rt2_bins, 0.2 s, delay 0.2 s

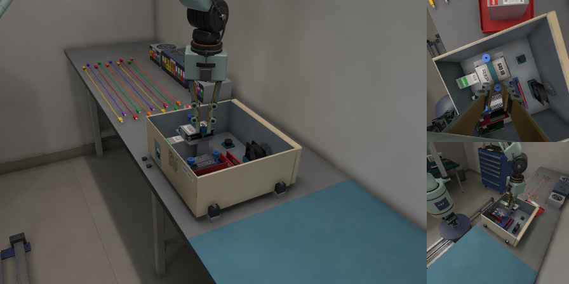R 772 328 961, 0 0 -100, 88 -48 0, 21. Base. Camera 282 -554 1512, 44 73 -52, 87 -49 5

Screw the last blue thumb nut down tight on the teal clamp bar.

0 128 128 128 128 128 81 238 128 128 128
